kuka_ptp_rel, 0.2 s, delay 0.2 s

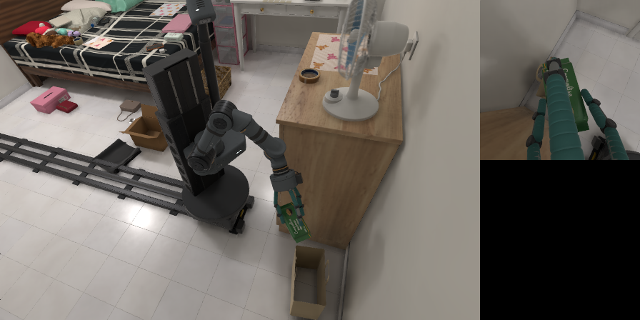R joints 47 -78 22 114 -75 42 65, 624 -20 660, 60 -25 -76, 1 -95 32, 89. Torso joints 394. Base. Camera 910 -489 1632, -52 41 -75, 69 72 -9

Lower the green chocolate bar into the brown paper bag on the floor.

PTP_REL {A1 -5.45, A2 9.65, A3 5.84, A4 -10.08, A5 6.86, A6 4.43, A7 -6.75}
GRIP(74.9)
